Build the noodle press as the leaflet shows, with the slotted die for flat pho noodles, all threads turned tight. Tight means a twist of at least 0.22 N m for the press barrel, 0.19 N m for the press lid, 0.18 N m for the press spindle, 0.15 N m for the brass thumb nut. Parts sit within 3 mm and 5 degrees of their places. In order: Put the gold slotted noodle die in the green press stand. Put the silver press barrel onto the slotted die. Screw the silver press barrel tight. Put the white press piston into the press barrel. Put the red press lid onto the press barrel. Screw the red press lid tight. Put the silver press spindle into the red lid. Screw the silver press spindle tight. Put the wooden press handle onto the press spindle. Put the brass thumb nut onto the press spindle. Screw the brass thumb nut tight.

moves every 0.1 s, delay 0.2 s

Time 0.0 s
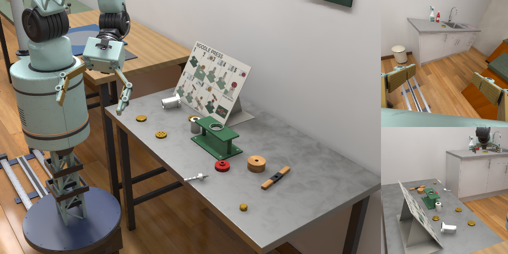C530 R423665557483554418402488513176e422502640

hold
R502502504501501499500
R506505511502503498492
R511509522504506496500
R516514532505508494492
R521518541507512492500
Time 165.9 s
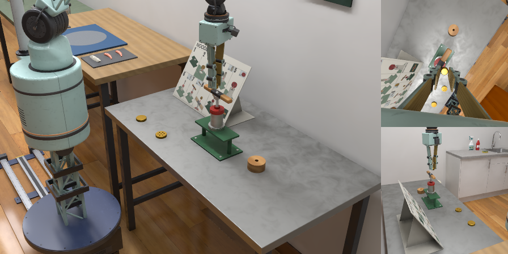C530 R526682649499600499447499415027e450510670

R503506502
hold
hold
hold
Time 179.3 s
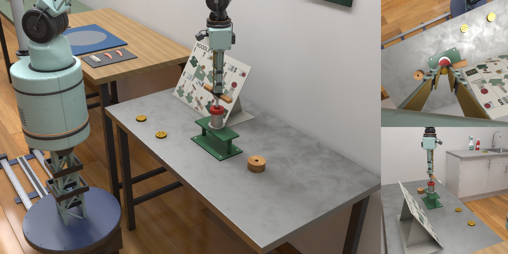C530 R528689652501600499500501600027e455513672

R499500500501543500500
R499500500500542500500
R499500500500542500500
R499500500500543499500
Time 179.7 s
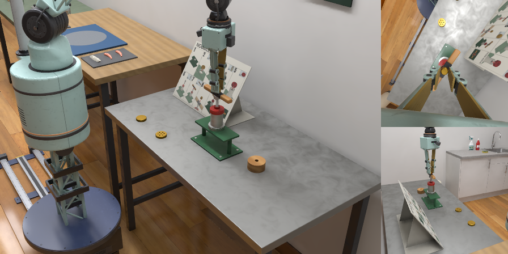C530 R528689652500600499558500581027e455513672

R499500500501543499500
R500500501500543500500
R500500500501543500500
R500500501500543500500
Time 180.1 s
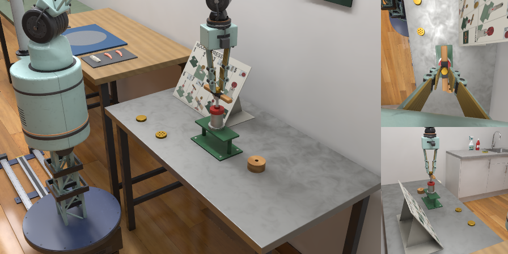C530 R528689652500600499595500533027e455513672

R500500500500542499500
R500500501500542499500
R500500500500543499500
R500500500500543499500
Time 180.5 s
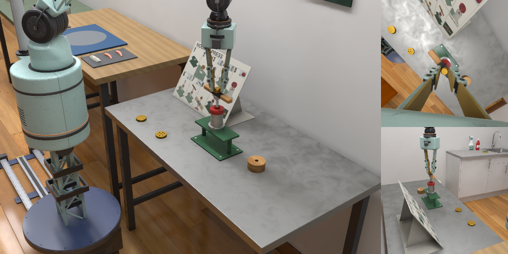C530 R528689652500600499596500472027e455513672

R500500500500543499500
R500500500500543499500
R500500500500542500500
R500500500500542500500
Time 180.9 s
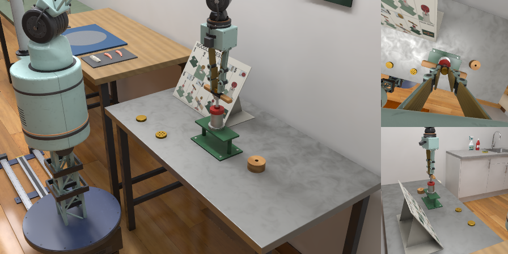C530 R528689652500600499562499421027e455513672

R500500500500540500510
R500500500500528499500
R500500500500514499500
hold
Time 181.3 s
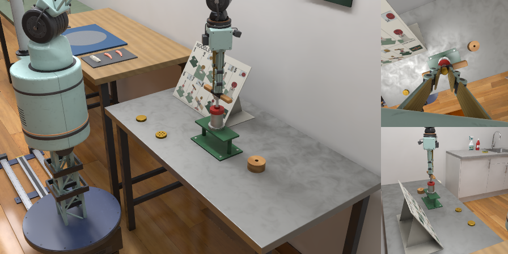C530 R528689652500600499506499400027e455513672

hold
hold
hold
hold
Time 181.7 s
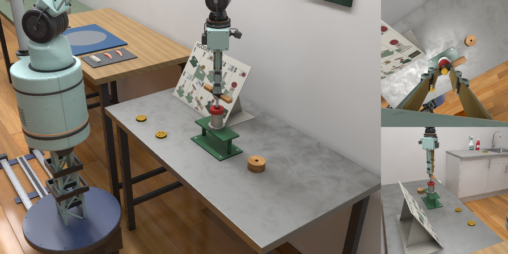C530 R528689652501600499494499400037e455513671

R500500500500483501500
R500500500500466501500
R500500500500457500500
R500500500500457500500
R500500500500457500500
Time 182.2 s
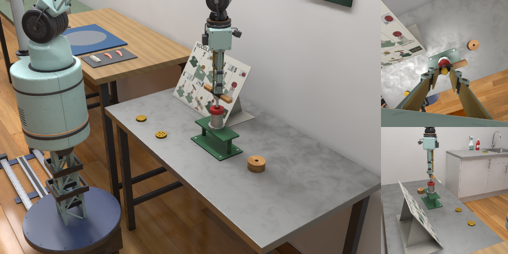C530 R528689652500600500517499401037e455513671

R501501500500457500500
R500500500500457500500
R500499500500457500500
R500500501499458500500
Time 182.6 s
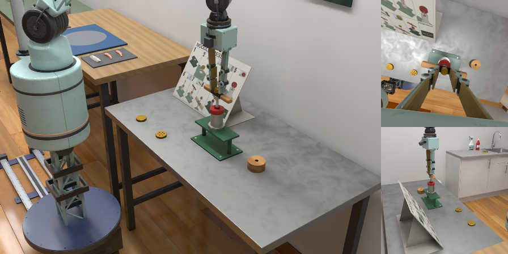C530 R528689652500600500571499430037e455513671

R500500500499458500500
R500500500500457501500
R500500499500457501500
R500501500500457500500
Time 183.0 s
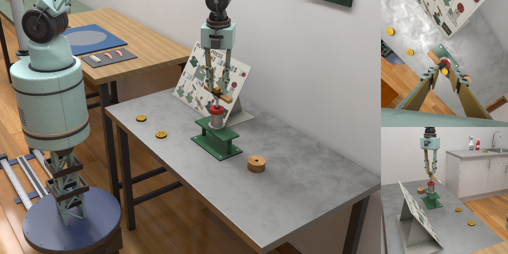C530 R528689652501600499599499484037e455513672

R499500501500458500500
R500499500500458500500
R500500500500457500500
R500500500500457500500
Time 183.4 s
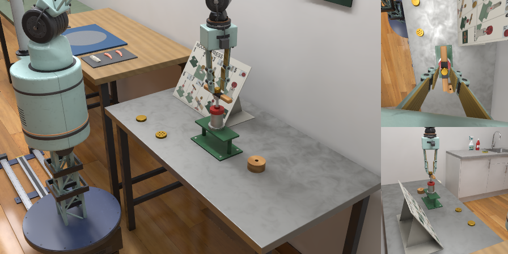C530 R528689652500600500590500544037e455513672

R500500500500458500500
R500500500499458500500
R500500500499457501500
R500500500500457501500
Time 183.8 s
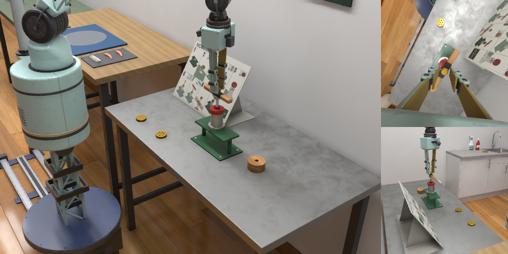C530 R528689652501600500548500588037e455513671

R501500500500457500500
R500500500500458500500
R499500500500458500500
R500500500500457500500
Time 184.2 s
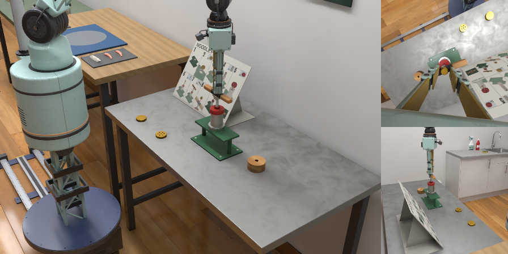C530 R528689652500600500488500599037e455513671

R500500500500457500500
R500500500499457500500
R500500500499458500500
R500500500500458500500
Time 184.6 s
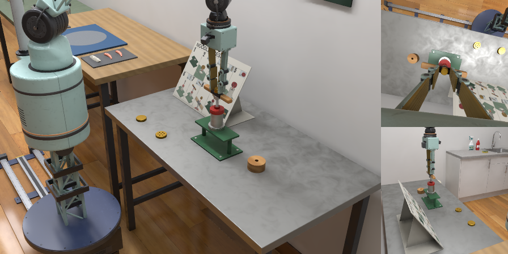C530 R528689652501600500433500574037e455513671

R500500500500457501500
R500501500500457501500
R500500500500457500500
R500499500500458500500
